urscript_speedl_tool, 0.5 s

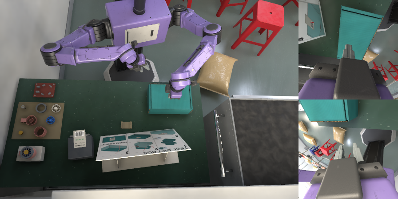R 84 1046 569, 49 86 11, -86 50 -8, 30. L 225 1026 403, 0 100 0, -2 0 100, 0. Base. Camera 1214, 10 93 34, 99 -11 0

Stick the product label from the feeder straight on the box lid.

speedl(in_tool([0.184, -0.041, -0.129, 1.44, 0.25, 0.42]), a=5) # right
rq_move(174) # right
speedl(in_tool([0.001, 0.001, 0.000, 0.00, 0.00, 0.00]), a=5) # left
rq_move(254) # left
set_base([0.000, 0.000, 0.000])
